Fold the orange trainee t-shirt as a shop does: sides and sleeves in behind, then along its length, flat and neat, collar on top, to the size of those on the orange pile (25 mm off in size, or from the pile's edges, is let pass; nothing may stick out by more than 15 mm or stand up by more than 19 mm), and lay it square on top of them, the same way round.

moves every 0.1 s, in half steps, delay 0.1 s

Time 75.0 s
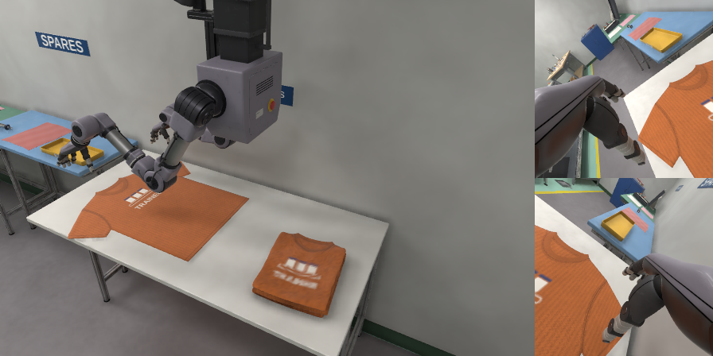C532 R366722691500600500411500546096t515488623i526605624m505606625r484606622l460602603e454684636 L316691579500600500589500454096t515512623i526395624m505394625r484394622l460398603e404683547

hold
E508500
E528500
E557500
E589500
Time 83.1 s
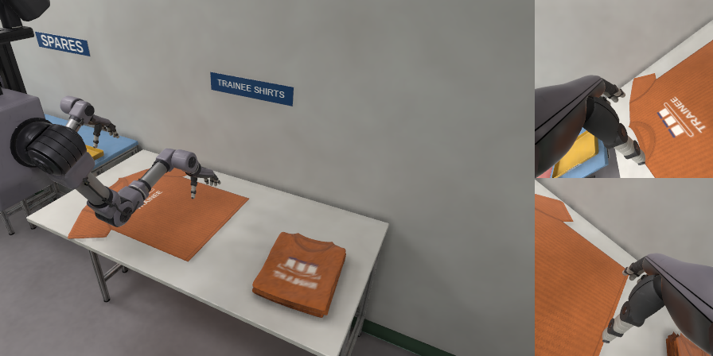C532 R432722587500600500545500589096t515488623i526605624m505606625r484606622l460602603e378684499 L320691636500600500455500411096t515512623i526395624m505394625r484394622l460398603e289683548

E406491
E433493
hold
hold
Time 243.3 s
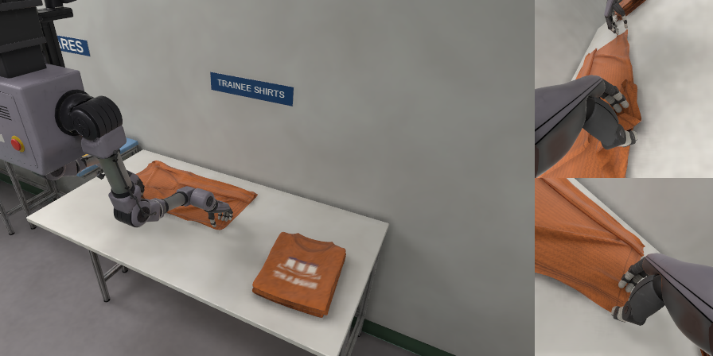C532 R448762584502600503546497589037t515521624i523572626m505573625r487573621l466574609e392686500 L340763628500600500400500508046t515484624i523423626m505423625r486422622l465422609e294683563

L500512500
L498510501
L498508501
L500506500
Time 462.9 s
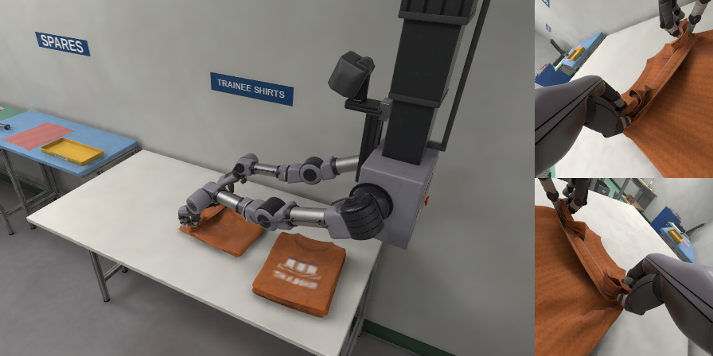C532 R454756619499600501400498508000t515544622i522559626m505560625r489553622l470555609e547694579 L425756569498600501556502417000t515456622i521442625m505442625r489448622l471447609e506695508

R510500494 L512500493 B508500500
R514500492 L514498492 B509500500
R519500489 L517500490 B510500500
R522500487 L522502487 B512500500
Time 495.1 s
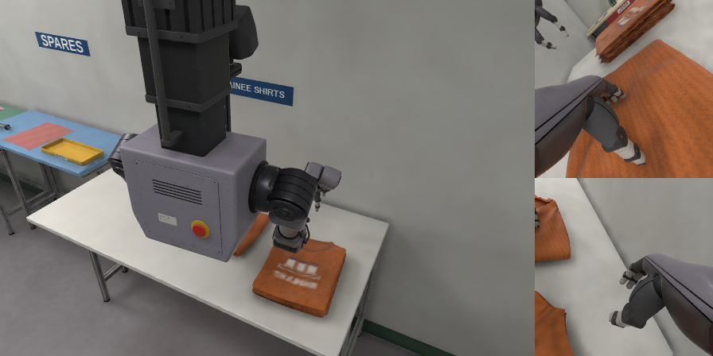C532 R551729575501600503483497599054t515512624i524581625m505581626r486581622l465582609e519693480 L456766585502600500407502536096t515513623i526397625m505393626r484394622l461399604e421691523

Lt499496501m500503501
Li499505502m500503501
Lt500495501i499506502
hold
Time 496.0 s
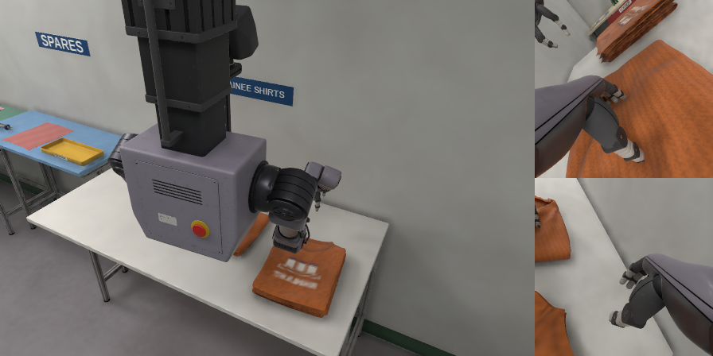C532 R551729575501600503483497599054t515512624i524581625m505581626r486581622l465582609e519693480 L456766586501600500406501533096t514510623i525401626m505395625r484394622l460399604e421692523

L498510494501484502500i499505502
L496512495499482503500t502499500i499506502m500501501
L497512497500482504500i500504501
L497512497501480504500t503499501i500503500
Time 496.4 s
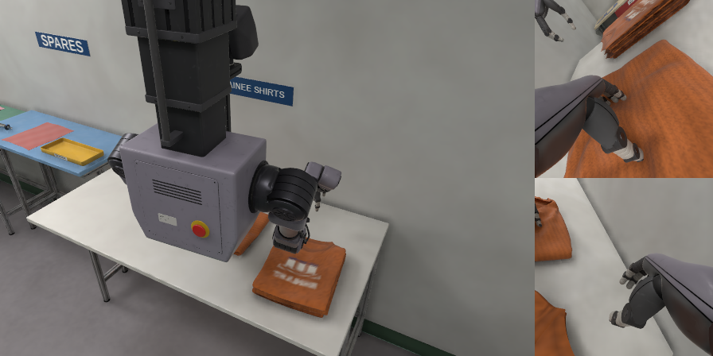C532 R551729575501600503483497599054t515512624i524581625m505581626r486581622l465582609e519693480 L456766585501600499403501523095t514509623i525403627m505395625r484394622l460399604e419694519

L498512494501480502500i500502500m500501501
L496512495499480503500i500501500m500500501
L497512497500480504500t502499500
L497512497500482504500
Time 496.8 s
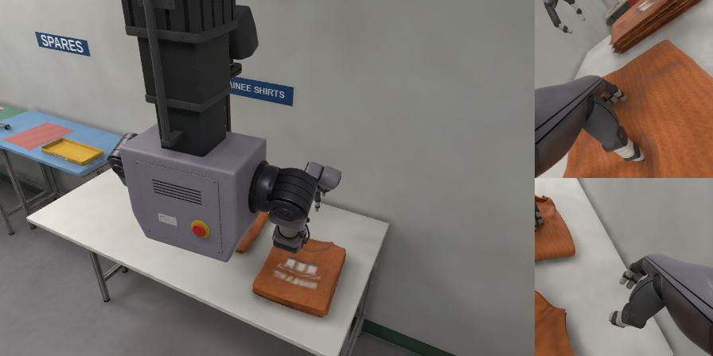C532 R551729575501600503483497599054t515512624i524581625m505581626r486581622l465582609e519693480 L456766586502600500401502510095t515509623i525403626m505394626r484394622l460399604e417697515

L496512495500486504500t503499500
L496512495500490504500r500499500
hold
Li500503501
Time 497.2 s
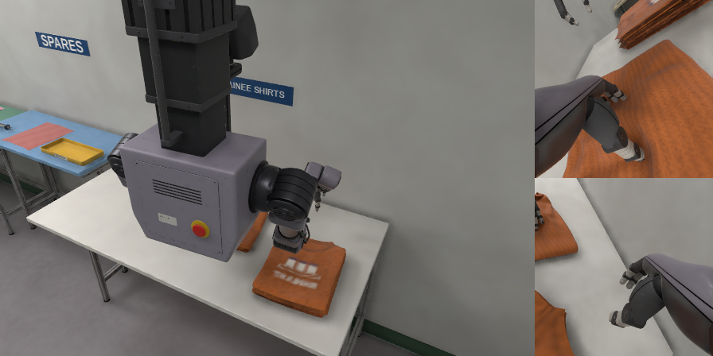C532 R551729575501600503483497599054t515512624i524581625m505581626r486581622l465582609e519693480 L456766585501600500400501502096t516509623i525402626m505394626r484393622l460399604e416698513

Lm500501500r500501500
Lt501499500
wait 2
Lt501499501i500502500
hold
Lt501498501i500501500m500500501
Lt501499500
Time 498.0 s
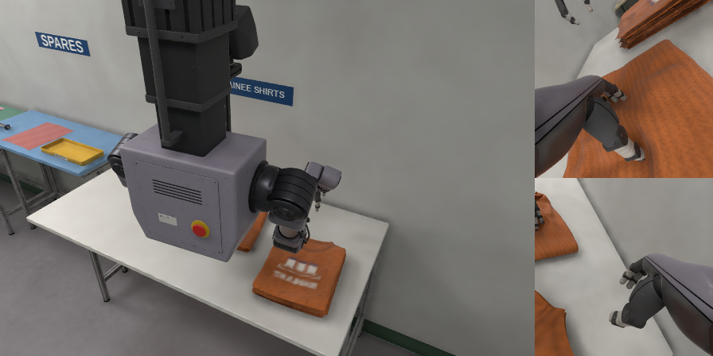C532 R551729575501600503483497599054t515512624i524581625m505581626r486581622l465582609e519693480 L456766585501600500400501502096t516508624i525402626m505394625r484394622l460399604e416698513

L496512495499498503500
Li500502501m500501500
Li500503501
hold
Li500502500
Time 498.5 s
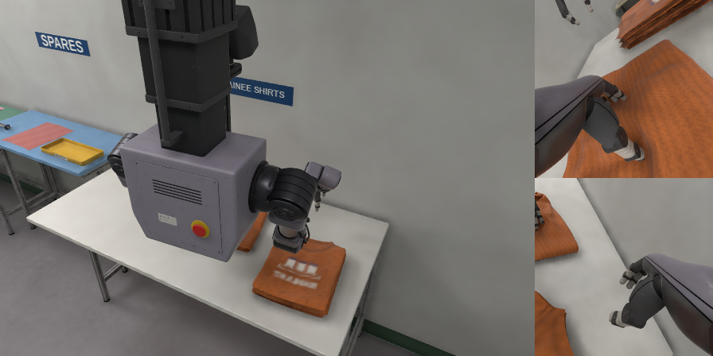C532 R551729575501600503483497599054t515512624i524581625m505581626r486581622l465582609e519693480 L456766585502600500400502502096t516509623i525402626m505394625r484394622l460399604e416698513

Lt501499500
Li500501500
Lr500500501
Lt501499501
hold
Li500502501r500501500
Li500503501m500501501
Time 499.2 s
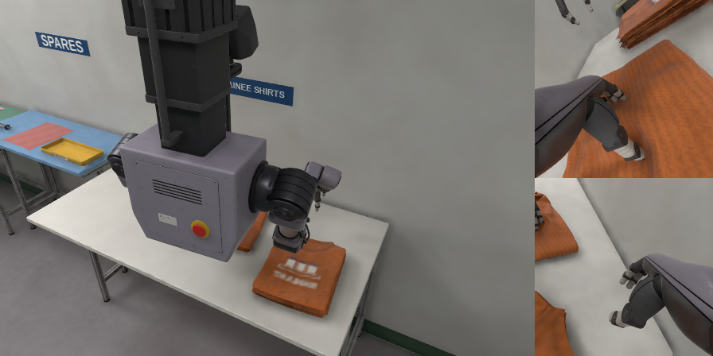C532 R551729575501600503483497599054t515512624i524581625m505581626r486581622l465582609e519693480 L456766585502600500400502501096t516508624i525402626m505393625r484393622l460399604e416698513

Lt501500500
Li500502500
Li500501500
hold
hold
Lr500500499
hold
hold
hold
Lr500500501
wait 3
Lt500499500
hold
hold
Lt501500500
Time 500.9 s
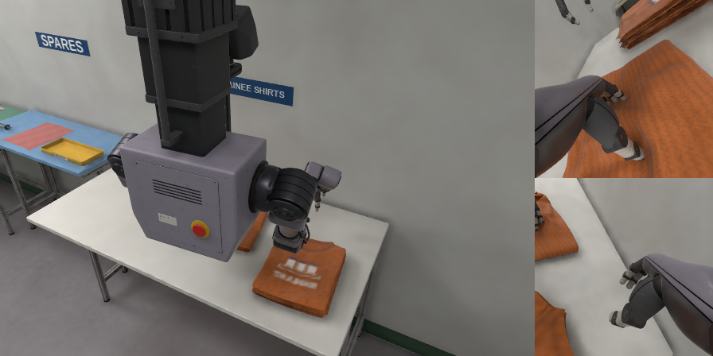C532 R551729575501600503483497599054t515512624i524581625m505581626r486581622l465582609e519693480 L456766585502600500400502501096t515508623i525402626m505394625r484394621l460399604e416698513

Lr500501499
Li500502500m500502500
hold
hold
Li500503501r500500501
hold
Li499505501
Li500504501
Lm500501501
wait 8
L497512497500498504500t502499500
L497510497500496504500
L496510495499494503500r500499500
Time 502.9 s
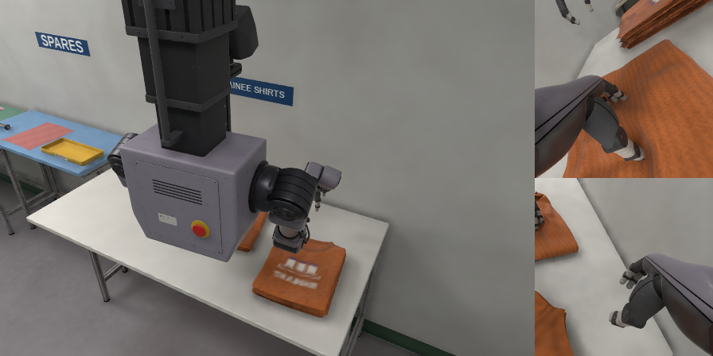C532 R551729575501600503483497599054t515512624i524581625m505581626r486581622l465582609e519693480 L456766586501600500400501501095t516508623i525402626m505394625r484394622l460399604e416698513

L496510495499490503500t501500500m500502501
L497510497500488504500t501499500
L497510497500486504500t501500500i500503500
L496510495499482503500r500501499
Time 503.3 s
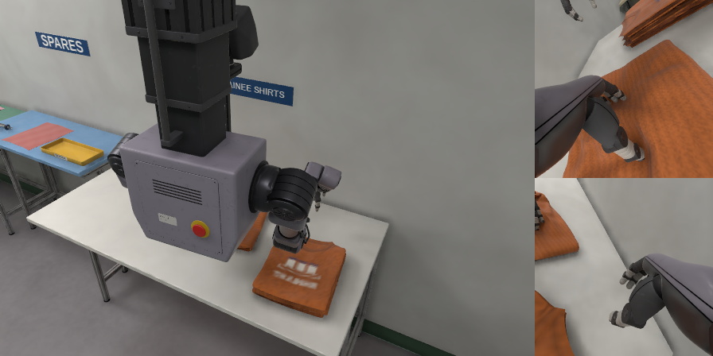C532 R551729575501600503483497599054t515512624i524581625m505581626r486581622l465582609e519693480 L456766586501600500400501495095t516508623i525403627m505394625r484393622l460399604e416699510

L496512495499480503500i500502500m500501501
L496510495500480504500i500504502
L497510497500480504500i499505502r500500501
L499512496499480503500i500503501r500500501
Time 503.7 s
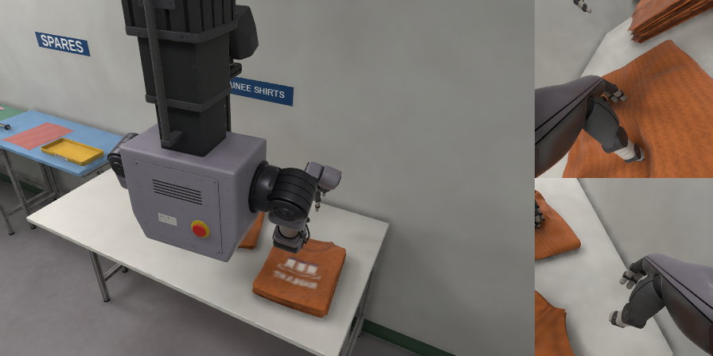C532 R551729575501600503483497599054t515512624i524581625m505581626r486581622l465582609e519693480 L456766585501600501402501482096t516509623i525403627m505394626r484394621l460399604e415701506

L496510495499480503500
L496510495498482505500i500498499m500501500
L496512495498486505500i501495499
L497512497499488503500i501493498
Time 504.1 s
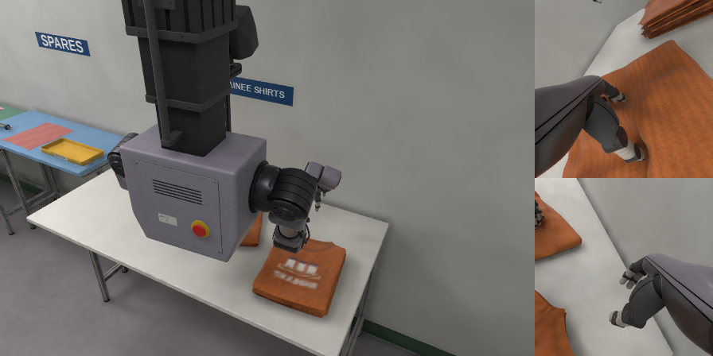C532 R551729575501600503483497599054t515512624i524581625m505581626r486581622l465582609e519693480 L456766585501600500405501470094t516509623i525406628m505394626r484393622l460399604e415702503

Li501491497
Li501492497m500501500
Li501491497
Li501490496
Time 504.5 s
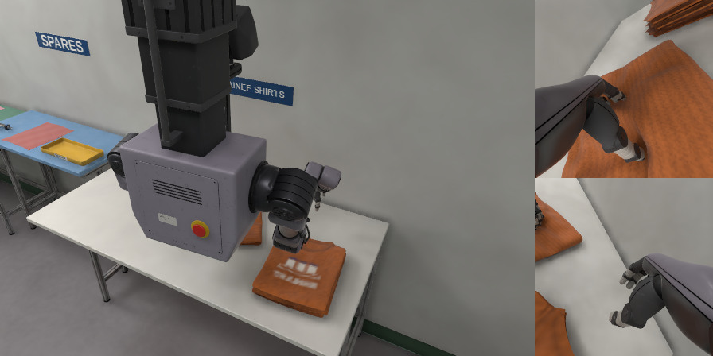C532 R551729575501600503483497599054t515512624i524581625m505581626r486581622l465582609e519693480 L456766586502600501406502466096t516508623i525401626m505393625r484393622l460399604e415702503

Li501490496
hold
Li501492497
hold
